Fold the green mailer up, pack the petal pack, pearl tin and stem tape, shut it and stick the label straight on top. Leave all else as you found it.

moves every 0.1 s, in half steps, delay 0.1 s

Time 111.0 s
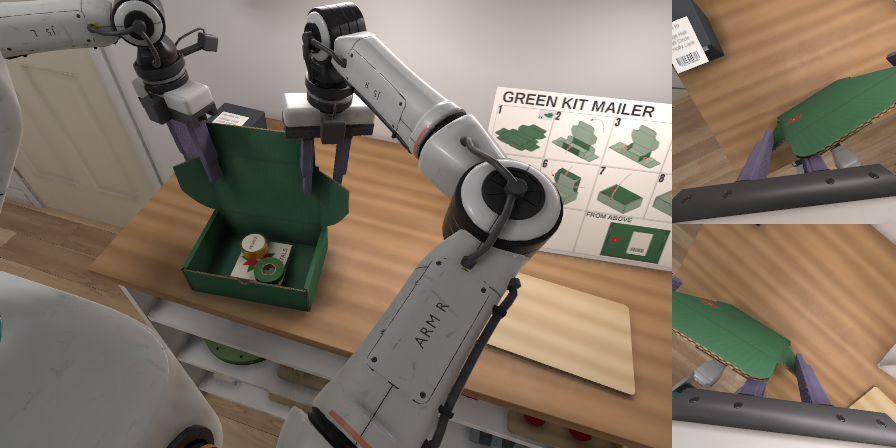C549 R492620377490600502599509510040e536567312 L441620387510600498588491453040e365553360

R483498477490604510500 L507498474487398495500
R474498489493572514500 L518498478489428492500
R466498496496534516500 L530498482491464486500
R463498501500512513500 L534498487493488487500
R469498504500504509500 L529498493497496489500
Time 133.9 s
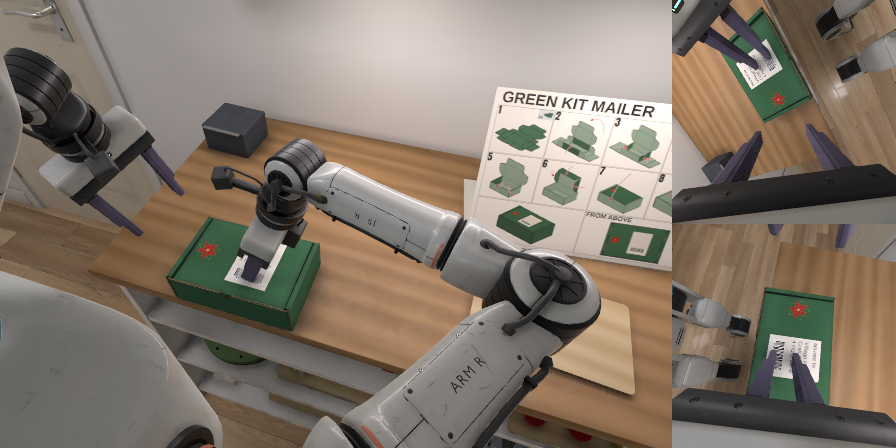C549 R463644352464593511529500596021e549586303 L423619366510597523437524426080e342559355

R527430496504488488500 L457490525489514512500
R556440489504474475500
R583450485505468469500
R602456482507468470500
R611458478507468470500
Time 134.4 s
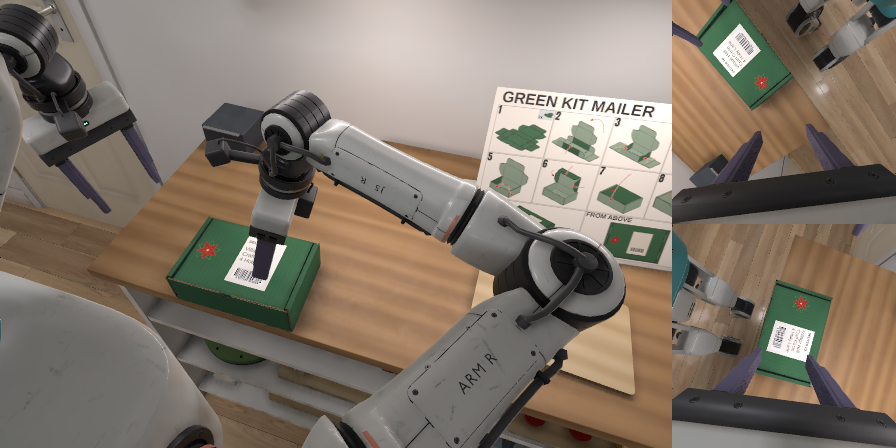C549 R474628350477597510512493599080e550577301 L413617372504599513427512432080e337561353

R611458478505468469500
R601462481505468469500
R585470484504470471500e516478465
R550484490503482481500
R517494498500494491500
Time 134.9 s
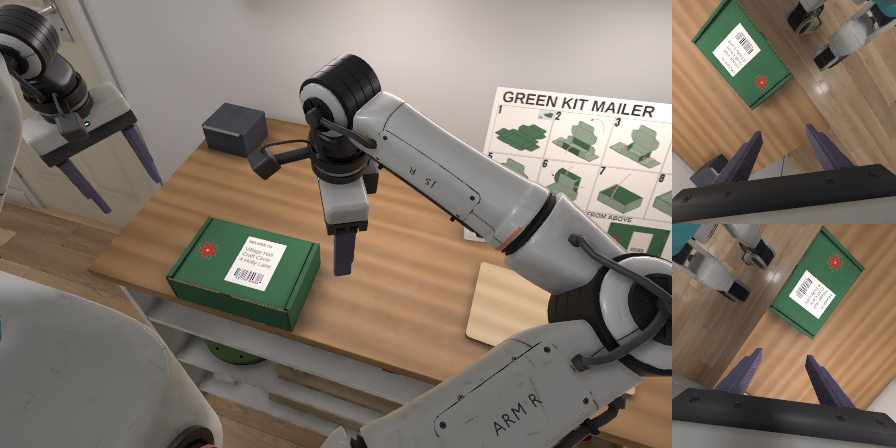C549 R502618345501599513480488597080e557570289 L413617372504599513428512432080e337561353

hold
R500500500
hold
hold
hold
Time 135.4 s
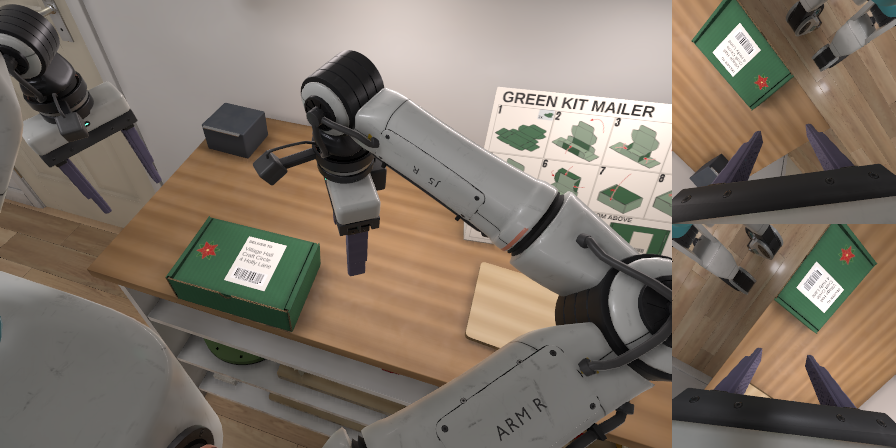C549 R504617345504599513477489597080e557569289 L413617372504599513428512432080e337561353

hold
hold
hold
hold
hold
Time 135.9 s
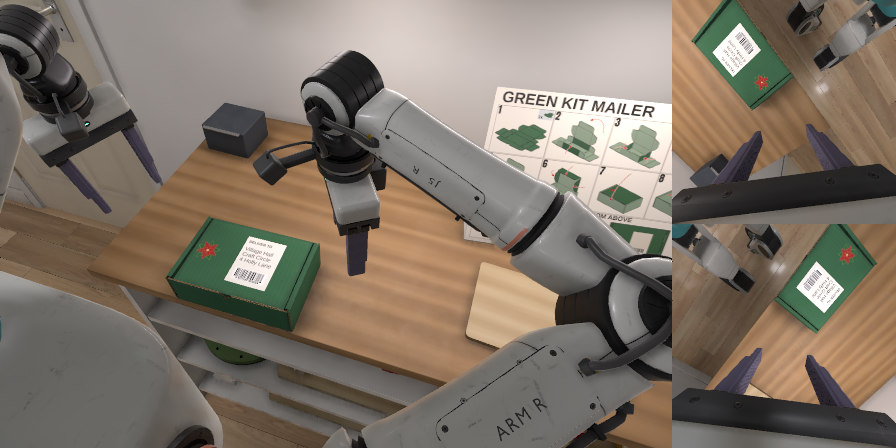C549 R504617345504599513477488597080e557569289 L413617372504599513428512432080e337561353

done
